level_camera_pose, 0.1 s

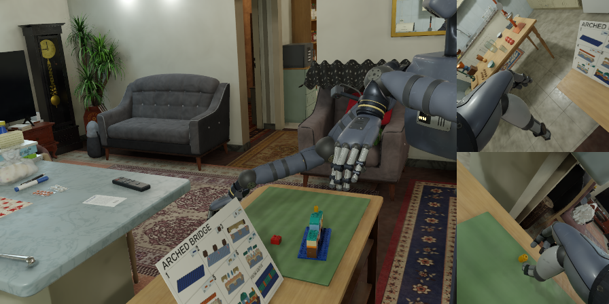R -81 739 1485, -7 100 1, -98 -7 20, 22, tips 15 21 124, 15 72 126, 7 43 74, -10 40 66, -21 39 60. L 248 347 916, 0 100 0, 70 0 71, 96, tips 15 12 123, 21 -106 124, 4 -106 125, -13 -107 122, -28 -104 102. Base. Camera 792, -2 29 96, 100 6 0
R480685621493600501402493520022t500500500i500500500m500500500r500500500l500500500 L562587479500600500570500571096t500500500i500500500m500500500r500500500l500500500 B500500500

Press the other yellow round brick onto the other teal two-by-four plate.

Ri499500500
